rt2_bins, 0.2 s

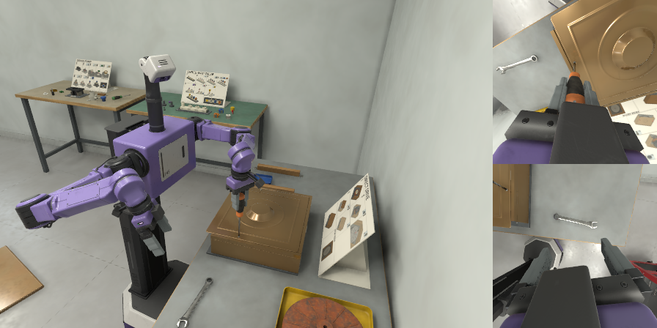R 377 -408 275, 34 16 -93, 42 -91 0, 94. L 492 -103 250, -1 1 -100, 44 90 1, 30. Base. Camera 900 -983 941, -35 81 -47, 91 42 3

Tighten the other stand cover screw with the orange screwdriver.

0 128 128 128 128 128 128 0 128 128 128 128 128 44 255 128 128 128
